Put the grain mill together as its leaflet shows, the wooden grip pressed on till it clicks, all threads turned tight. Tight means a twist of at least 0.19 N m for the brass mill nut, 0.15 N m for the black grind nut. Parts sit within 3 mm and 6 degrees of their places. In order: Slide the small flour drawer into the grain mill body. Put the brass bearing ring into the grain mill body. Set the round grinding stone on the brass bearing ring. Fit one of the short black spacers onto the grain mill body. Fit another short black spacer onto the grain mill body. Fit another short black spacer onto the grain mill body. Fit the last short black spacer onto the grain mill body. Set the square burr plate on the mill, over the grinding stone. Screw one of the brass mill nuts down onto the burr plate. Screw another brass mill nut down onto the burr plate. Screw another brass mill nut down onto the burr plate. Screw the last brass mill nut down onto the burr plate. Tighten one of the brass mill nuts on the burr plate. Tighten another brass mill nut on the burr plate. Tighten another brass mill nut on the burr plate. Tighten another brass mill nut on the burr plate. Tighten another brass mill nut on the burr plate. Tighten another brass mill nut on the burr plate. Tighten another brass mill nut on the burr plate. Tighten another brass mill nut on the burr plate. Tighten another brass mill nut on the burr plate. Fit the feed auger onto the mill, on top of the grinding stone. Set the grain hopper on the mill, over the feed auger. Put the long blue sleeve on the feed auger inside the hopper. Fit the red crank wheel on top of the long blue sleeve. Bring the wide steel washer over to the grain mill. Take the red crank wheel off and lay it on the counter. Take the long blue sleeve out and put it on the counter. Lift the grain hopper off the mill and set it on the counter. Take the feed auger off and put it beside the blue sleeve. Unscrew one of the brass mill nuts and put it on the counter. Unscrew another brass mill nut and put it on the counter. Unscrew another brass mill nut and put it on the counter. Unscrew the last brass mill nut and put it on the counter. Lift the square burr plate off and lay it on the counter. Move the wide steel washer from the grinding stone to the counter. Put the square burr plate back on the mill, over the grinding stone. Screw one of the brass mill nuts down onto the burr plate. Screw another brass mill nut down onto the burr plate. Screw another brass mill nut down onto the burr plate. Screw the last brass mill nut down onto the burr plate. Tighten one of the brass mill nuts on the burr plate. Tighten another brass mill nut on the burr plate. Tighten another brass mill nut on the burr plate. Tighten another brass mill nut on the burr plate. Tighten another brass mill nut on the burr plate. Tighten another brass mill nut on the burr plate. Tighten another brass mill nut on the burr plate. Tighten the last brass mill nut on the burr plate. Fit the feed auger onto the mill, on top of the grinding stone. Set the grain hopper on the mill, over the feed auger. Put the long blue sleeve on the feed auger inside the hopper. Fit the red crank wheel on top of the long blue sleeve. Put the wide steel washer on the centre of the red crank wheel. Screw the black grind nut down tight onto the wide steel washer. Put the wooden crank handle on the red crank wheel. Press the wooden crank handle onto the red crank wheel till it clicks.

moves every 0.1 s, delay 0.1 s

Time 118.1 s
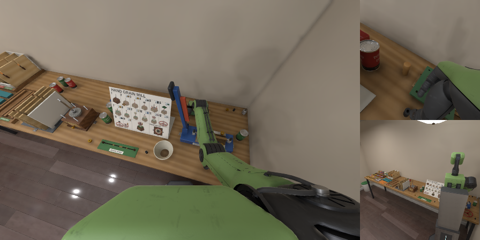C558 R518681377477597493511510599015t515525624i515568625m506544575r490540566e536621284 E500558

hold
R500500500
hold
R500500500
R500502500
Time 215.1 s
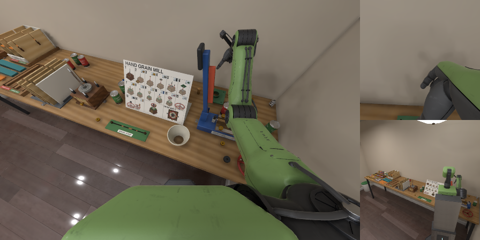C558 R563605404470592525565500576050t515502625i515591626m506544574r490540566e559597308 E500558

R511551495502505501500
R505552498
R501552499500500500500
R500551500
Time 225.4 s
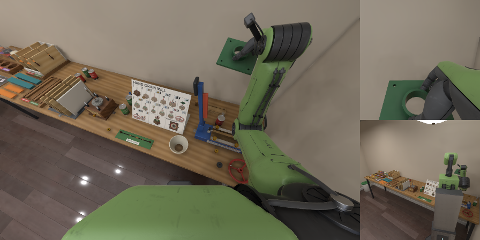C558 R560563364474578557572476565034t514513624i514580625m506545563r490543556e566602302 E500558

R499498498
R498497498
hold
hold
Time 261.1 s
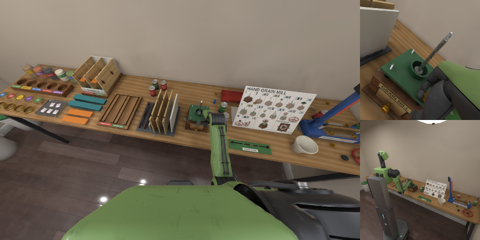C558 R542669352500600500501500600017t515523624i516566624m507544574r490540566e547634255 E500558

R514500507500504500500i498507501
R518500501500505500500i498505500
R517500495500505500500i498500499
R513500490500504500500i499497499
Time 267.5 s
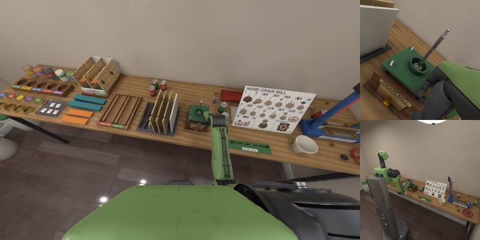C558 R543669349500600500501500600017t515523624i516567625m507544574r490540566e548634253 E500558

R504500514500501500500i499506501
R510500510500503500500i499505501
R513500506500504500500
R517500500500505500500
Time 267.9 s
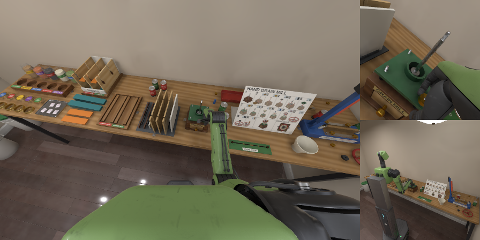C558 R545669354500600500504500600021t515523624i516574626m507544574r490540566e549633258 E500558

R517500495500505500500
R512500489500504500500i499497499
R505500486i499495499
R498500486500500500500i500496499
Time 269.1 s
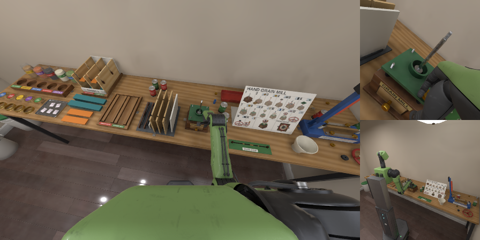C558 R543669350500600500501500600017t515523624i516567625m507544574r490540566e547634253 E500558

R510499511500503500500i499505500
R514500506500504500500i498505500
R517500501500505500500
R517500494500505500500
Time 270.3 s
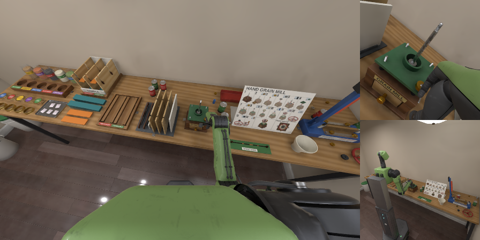C558 R545669348500600501504499600017t515523624i515566624m507544574r490540566e549635252 E500558

R489500513i500503501
R498500514i500503501
R505500512500501500500i500505501
R510500509500503500500
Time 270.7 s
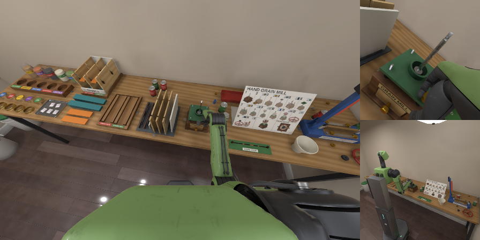C558 R542669352500600500501500600016t515523624i517564624m507544574r490540566e547634256 E500558

R513500509500504500500i498509501
R513500512i497511501
R513500514i497514502
R513500511i496515502
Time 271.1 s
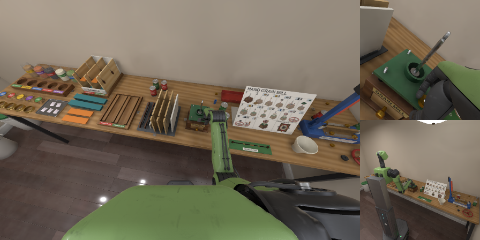C558 R546669356500600500504500600018t515523624i517568625m507544574r490540566e550633259 E500558

R506500504500501500500i499502500
Ri500497500
R496499499i500495500
R498500500t500498500i500498500
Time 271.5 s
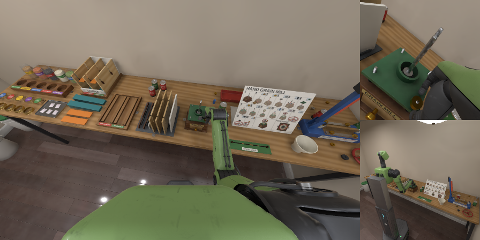C558 R546669357500600500505500600021t515523624i515574626m507544574r490540566e549632261 E500558

R501501501500500500500
R502500500
R500498500
R499495499
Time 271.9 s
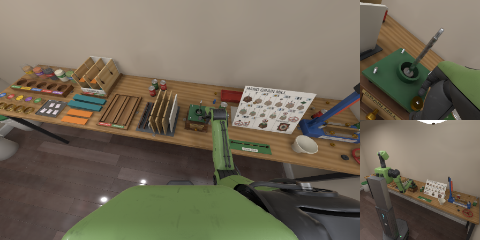C558 R546669357500600500505500600022t515521624i515572626m507544574r490540566e549632261 E500558

R499490500
R500484500
R501479500
R501479500
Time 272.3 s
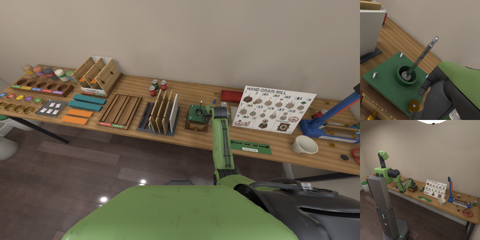C558 R546663357500600500505500600022t515521624i515572626m507544574r490540566e549632262 E500558

R500486500
R499494500
hold
hold
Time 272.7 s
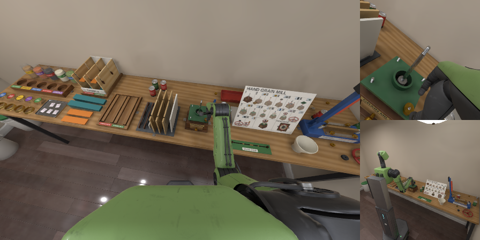C558 R546659357500600500505500600022t515521624i515572626m507544574r490540566e550632263 E500558

B500500499
B500500493
B500500481
B500500467
R501500499500501500500 B500500454
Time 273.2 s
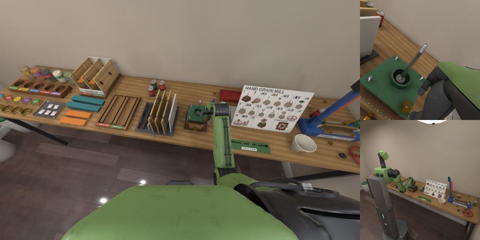C558 R546659357500600500505500600022t515521624i515572626m507544574r490540566e550632263 E500558

R502500499 B500500443
B500500434
B500500428
B500500424
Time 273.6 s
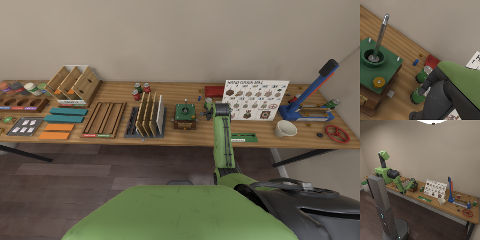C558 R547659357500600500506500600022t515521624i515572626m507544574r490540566e550632263 E500558

B500500422
B500500423
B500500427
B500500433
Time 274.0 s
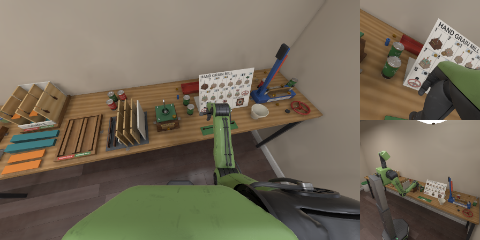C558 R546659357500600500506500600022t515521624i515572626m507544574r490540566e550632263 E500558

B500500441
B500500451
B500500463
B500500477
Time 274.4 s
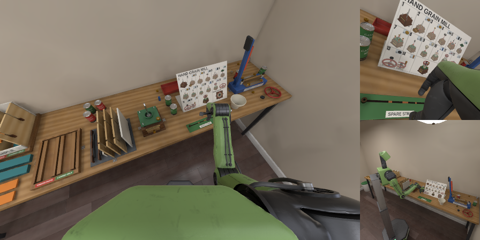C558 R546659357500600500506500600022t515521624i515572626m507544574r490540566e549632263 E500558

R499500500500500500500
R499500501 B503500505
R499500501 B509500517
B516500529
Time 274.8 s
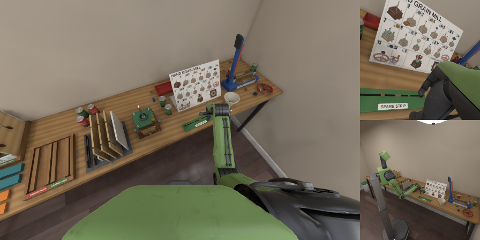C558 R546659357500600500506500600022t515521624i515572626m507544574r490540566e549632263 E500558

R499501503 B522501539
B527501550
B532502558
B537502566
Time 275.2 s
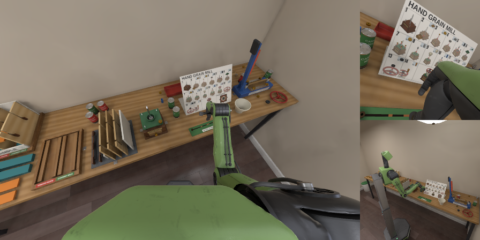C558 R546659357500600500506500600022t515521624i515572626m507544574r490540566e549632263 E500558

R498500501500499500500 B541503572
B543503576
B544503579
R499500500500500500500 B545503580
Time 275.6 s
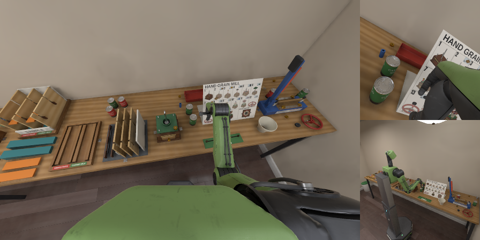C558 R546659358500600500505500600022t515521624i515572626m507544574r490540566e549632263 E500558

B545504581
B544504579
B542503574
B539503567
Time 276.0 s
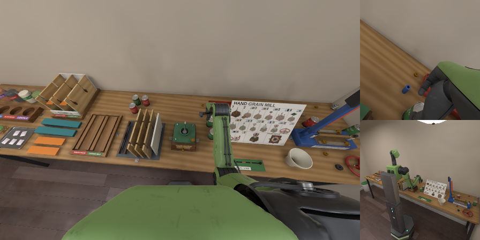C558 R546659357500600500505500600022t515521624i515572626m507544574r490540566e549632263 E500558

B535502561
R500499498 B530502553
B525502544
B519501534
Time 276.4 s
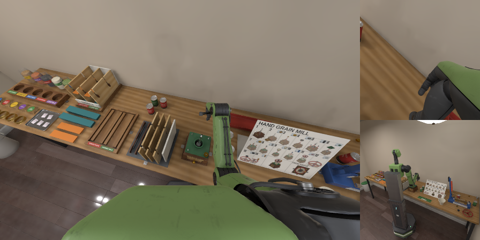C558 R546659357500600500505500600022t515521624i515572626m507544574r490540566e549632262 E500558

B513501521
R501499498 B506501511
hold
hold
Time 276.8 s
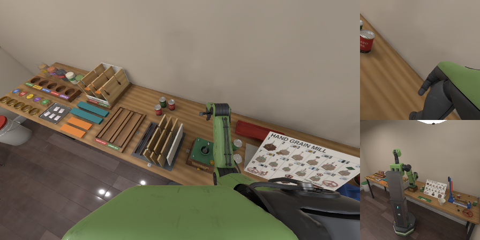C558 R546659357500600500505500600022t515521624i515572626m507544574r490540566e549632262 E500558

hold
R500500500500500500500
R500501501
hold
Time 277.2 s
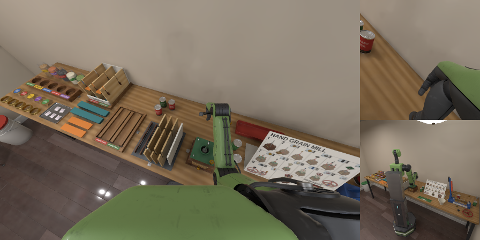C558 R546659357500600500505500600022t515521624i515572626m507544574r490540566e549632263 E500558

hold
hold
R513510506499504500500t500499500i500501500 B500500500
R527521514499509500500
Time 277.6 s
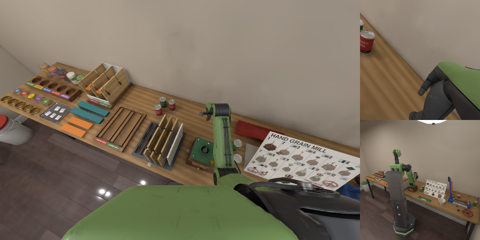C558 R546659357500600500505500600022t515521624i515572626m507544574r490540566e549632263 E500558

R538527517499512500500
R543528517499513500500
R547527514499513500500
R549525511500514500500
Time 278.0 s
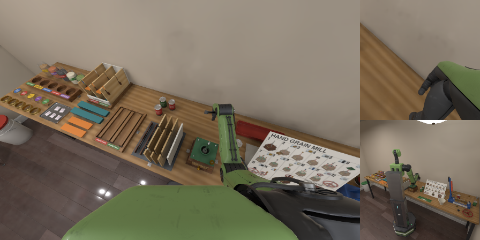C558 R560669363500600498521502598023t515520624i515573626m507544574r490540566e557629267 E500558

R551523507501514499500
R552521505501514499500
R552519502501514500500
R550515501501513500500
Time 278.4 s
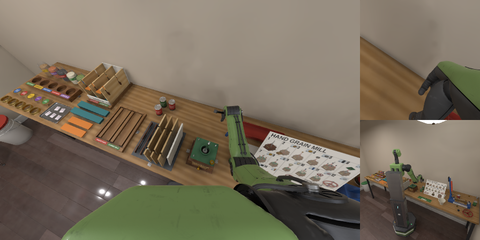C558 R581680367500600498540502592023t515520624i515573626m507544574r490540566e567625272 E500558

R543511498501511499500
R533507498502508499500
R518504498
R507500499
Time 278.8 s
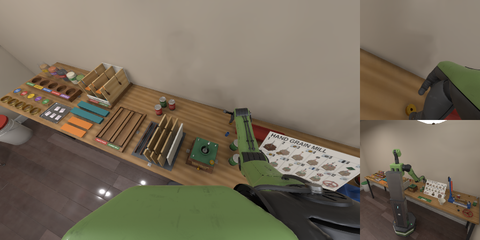C558 R599686367500600500555500584023t515520624i515573626m507544574r490540566e574621275 E500558

hold
hold
hold
hold
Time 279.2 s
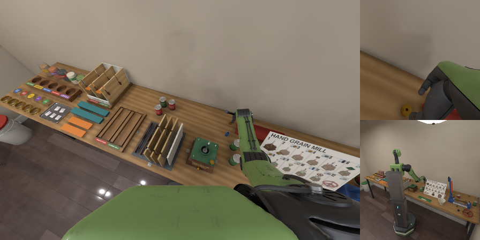C558 R600685367500600500555500584023t515520624i515573626m507544574r490540566e575621275 E500558

hold
hold
R500500499500501500500
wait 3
R499514501500498500500
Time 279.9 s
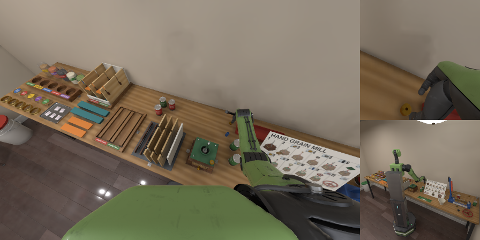C558 R600685367500600500556500583023t515520624i515573626m507544574r490540566e575621275 E500558

R499528501500496500500
R499531501500496500500
R500524500500497500500
R500513500
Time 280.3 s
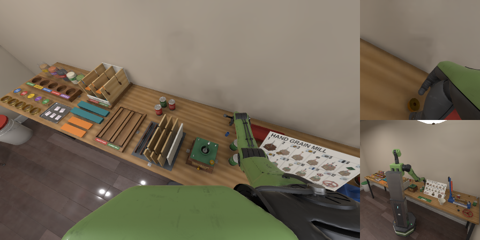C558 R600695367500600500552500586023t515520624i515573626m507544574r490540566e573620279 E500558

hold
hold
hold
Rt500504500i500494500
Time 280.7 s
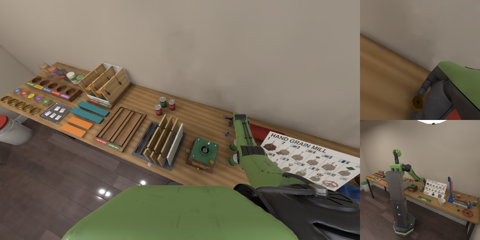C558 R600698367500600500551500586023t515520624i515573626m507544574r490540566e572619281 E500558

Rt500505500
Ri500494500
Rt500504500i500493499
Rt500504500i500493500
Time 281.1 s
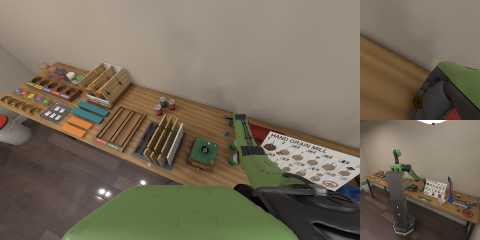C558 R600698367500600500551500586016t515525624i515567626m507544574r490540566e572619281 E500558

hold
Rt500504500
Rt500503499i501496498
Rt500507498i501492497m500500498r500500498
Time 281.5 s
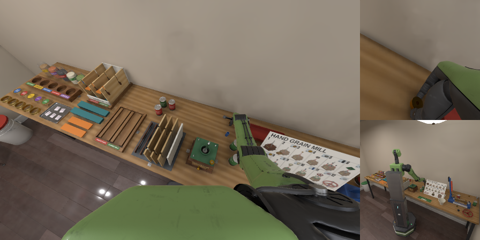C558 R600697367500600500551500586011t515527625i515563626m507544574r490540566e572619281 E500558

Rt501511497i502488496m500500497r500500497
Ri502490497m500500497
Rt501512497i502490497m500500497r500500497
Rm500500497r500500497
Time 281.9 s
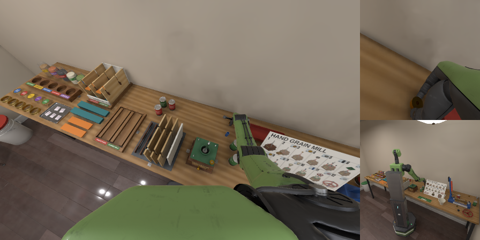C558 R600698367500600500551500586010t515528624i516561625m507544571r490540563e572619281 E500558

Rm500500497
Rm500500497r500500497
R500497500
R500485500500502500500m500500497r500501497
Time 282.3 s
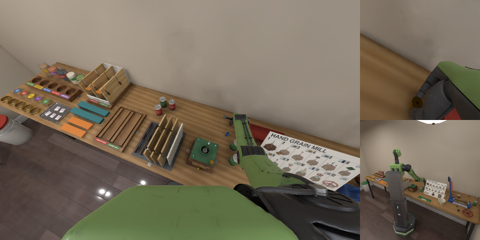C558 R600698367500600500551500586010t515528624i516561625m507544567r490541560e572619281 E500558

R501470500500504500500
R501455500500505500500m500500497r500501498
R500447500500506500500
R499444500500506500500
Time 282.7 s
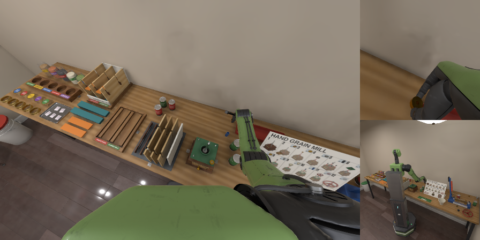C558 R600683367500600500556500583010t515528624i516561625m507544564r490542557e574621276 E500558

R499444500499506500500m500501499r500501499
R499444500499507500500
R499444501500507500500
R500448500500506500500
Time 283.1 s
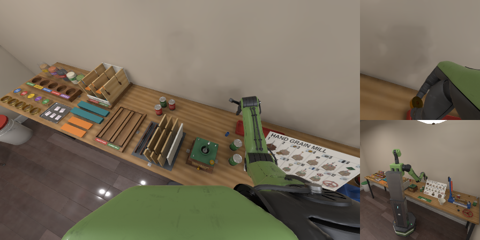C558 R600660367500600500564500577010t515528624i516561625m507545563r490543556e578620274 E500558

R499456500500505500500
R500474500
R500491501
hold
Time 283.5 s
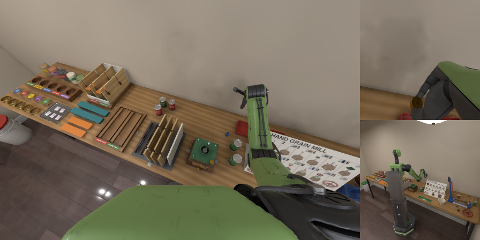C558 R600645367500600500568499573010t515528624i516561625m507545563r490543556e581617277 E500558

hold
Rt502511497i501490497
hold
B500500503
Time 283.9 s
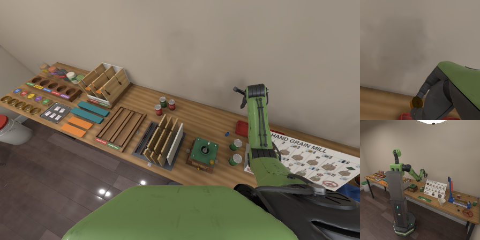C558 R600645367500600500568500573010t516528624i516562625m507545563r490543556e581617277 E500558

B500500512
B500500526
B500500541
R498500501 B500500553
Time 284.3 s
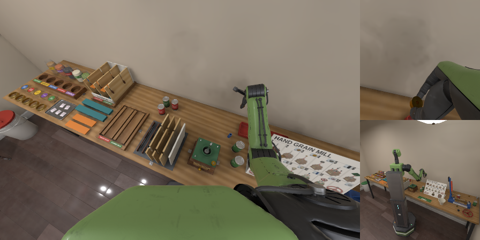C558 R600645367500600500568500573010t516528624i516562625m507545563r490543556e580617278 E500558

B500500563
R498499500 B500500570
R499499500 B500500575
B500500578
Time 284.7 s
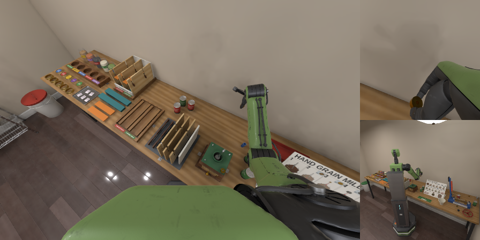C558 R599645367500600500568500573010t516528624i516562625m507545563r490543556e582617275 E500558

B500500577
B500500575
R499499500500500500500 B500500569
B500500561
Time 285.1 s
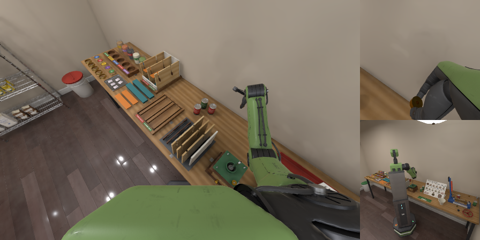C558 R600645367500600500568500573010t516528624i516562625m507545563r490543556e581617278 E500558

R500500499 B500500550
B500500538
R501500499 B499500525
B499500511
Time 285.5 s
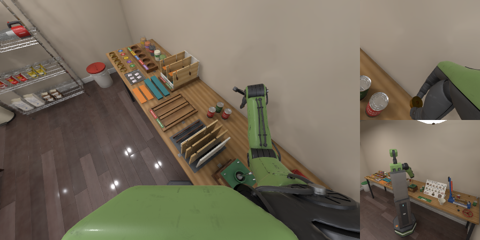C558 R600645367500600500568500573010t516528624i516562625m507545563r490543556e581617277 E500558

R501500499t500510498i502489497 B496500502
R501500499 B488500499
B477500499
B468500500
